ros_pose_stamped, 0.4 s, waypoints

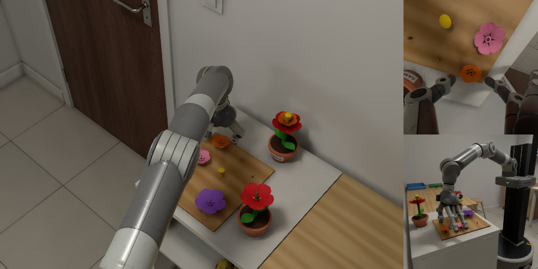R 816 256 67, 17 4 -98, -23 97 -1, 64, tips 0 -46 176, 30 124 157, 0 42 178, -30 124 157. Base. Camera -111 -392 1337, 52 41 -75, 61 -79 -1
pose: {position: {x: 0.8161, y: 0.2558, z: 0.0671}, orientation: {x: -0.116, y: 0.989, z: 0.008, w: 0.087}}
gripper: {position: 0.0645}
thumb: {thumb_x: 0.0000, thumb_y: -0.0456, thumb_z: 0.1757}
index: {index_x: 0.0303, index_y: 0.1243, index_z: 0.1573}
middle: {middle_x: 0.0000, middle_y: 0.0421, middle_z: 0.1781}
ring: {ring_x: -0.0303, ring_y: 0.1241, ring_z: 0.1573}
base: {forward: 0.0000, left: 0.0000, turn_left: 0.000}

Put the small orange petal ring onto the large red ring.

pose: {position: {x: 0.8162, y: 0.2552, z: 0.0476}, orientation: {x: -0.116, y: 0.989, z: 0.007, w: 0.088}}
gripper: {position: 0.0586}
thumb: {thumb_x: 0.0000, thumb_y: -0.0430, thumb_z: 0.1758}
index: {index_x: 0.0303, index_y: 0.1243, index_z: 0.1564}
middle: {middle_x: 0.0000, middle_y: 0.0395, middle_z: 0.1780}
ring: {ring_x: -0.0303, ring_y: 0.1247, ring_z: 0.1564}
base: {forward: 0.0001, left: 0.0000, turn_left: 0.000}
